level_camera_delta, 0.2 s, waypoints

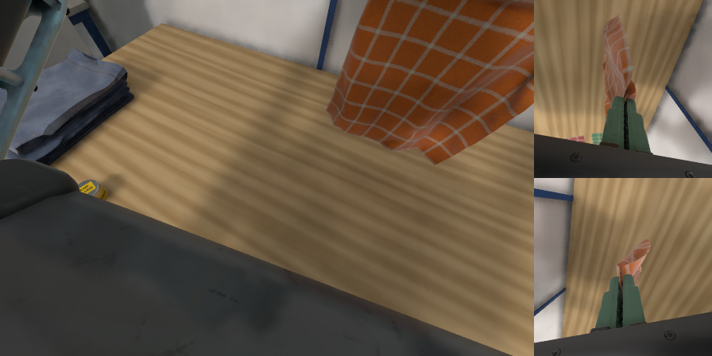R 392 92 289, 5 97 25, 1 25 -97, 3. L 176 94 373, 35 93 8, 52 -27 81, 2. Base. Head 20 58. Camera 1273, 0 85 53, 100 0 0

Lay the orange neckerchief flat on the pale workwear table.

R503501500500500499497 L498501502501500501499 B463411466 E499499
